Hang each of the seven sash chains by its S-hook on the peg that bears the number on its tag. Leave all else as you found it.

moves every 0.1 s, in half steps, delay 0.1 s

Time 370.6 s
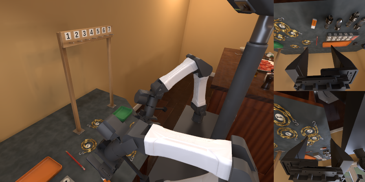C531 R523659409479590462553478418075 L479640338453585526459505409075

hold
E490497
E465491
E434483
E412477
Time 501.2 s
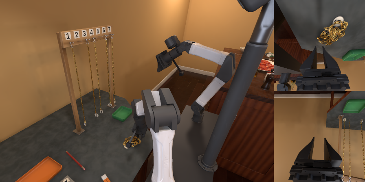C531 R541604495445568548435501424032 L510672406518591537406504535020

L507530512495484499500
L506534506493482500500
L502528499493484500500
L501522497496486500500
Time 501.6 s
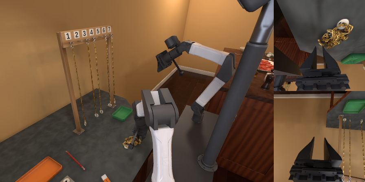C531 R541604495445568548435501424032 L512677407515592535403506526020

L500520500498488501500
L500516500501490502500
L502516499498492501500
L502516496498492501500
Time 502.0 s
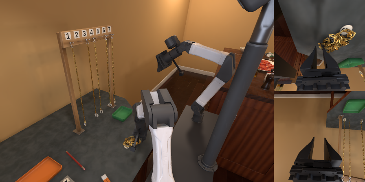C531 R541604495445568548435501424032 L511680408512592536402505518020

L502516496498494501500
L500512496497496499500
L501512495
hold
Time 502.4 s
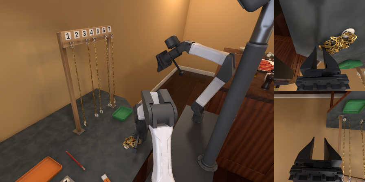C531 R541604495445568548435501424032 L512681407510593536401505514020

hold
L501512495496498500480
hold
L503512494497500499500
hold
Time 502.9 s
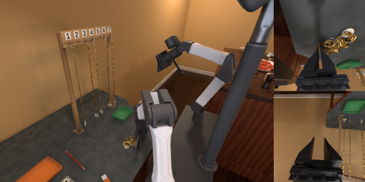C531 R541604495445568548435501424032 L511681407510593536401505514006

hold
hold
hold
hold
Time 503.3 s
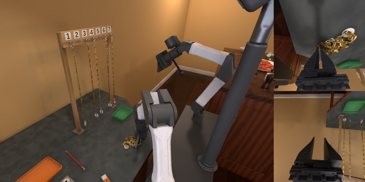C531 R541604495445568548435501424032 L511681407510593536401505514006

hold
hold
hold
hold
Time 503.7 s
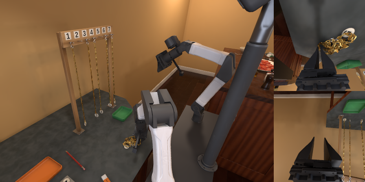C531 R541604495445568548435501424032 L511681407510593536401505514006

hold
hold
hold
hold
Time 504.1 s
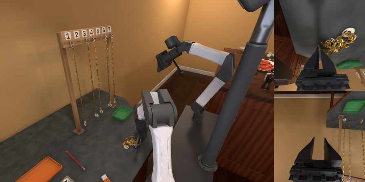C531 R541604495445568548435501424032 L511681407510593536401505514006

hold
hold
hold
hold
